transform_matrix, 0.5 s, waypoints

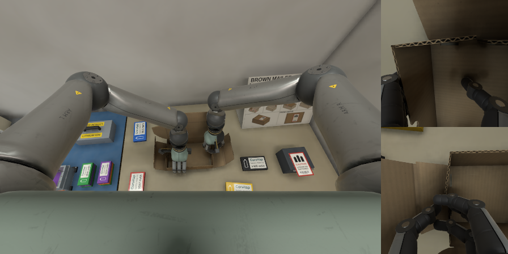R 421 -114 69, -18 -6 -98, -12 99 -4, 14, tips 0 -14 145, 23 -8 133, 0 18 146, -23 -13 130. L 359 52 26, -18 2 -98, 98 -4 -19, 60, tips 0 39 143, 23 -41 147, 0 -39 147, -23 -38 147. Base. Head 0 60. Camera 119 1 813, 50 0 -87, 0 -100 0
right matrix: -0.976 -0.125 -0.177 0.421 -0.116 0.992 -0.059 -0.114 0.183 -0.037 -0.982 0.069; gripper: 0.014; thumb: 0.000 -0.014 0.145; index: 0.023 -0.008 0.133; middle: 0.000 0.018 0.146; ring: -0.023 -0.013 0.130
left matrix: 0.045 0.982 -0.185 0.359 0.999 -0.043 0.016 0.052 0.008 -0.185 -0.983 0.026; gripper: 0.060; thumb: 0.000 0.039 0.143; index: 0.023 -0.041 0.147; middle: 0.000 -0.039 0.147; ring: -0.023 -0.038 0.147
base: 0.000 0.000 0.000
head: 0.001 1.046

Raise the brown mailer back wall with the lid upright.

right matrix: -0.978 -0.122 -0.168 0.422 -0.114 0.992 -0.056 -0.115 0.173 -0.036 -0.984 0.068; index: 0.023 -0.008 0.134; ring: -0.023 -0.002 0.137
left matrix: 0.044 0.977 -0.209 0.359 0.999 -0.041 0.021 0.053 0.012 -0.209 -0.978 0.018; gripper: 0.061; thumb: 0.000 0.043 0.145; index: 0.023 -0.035 0.146; middle: 0.000 -0.035 0.147
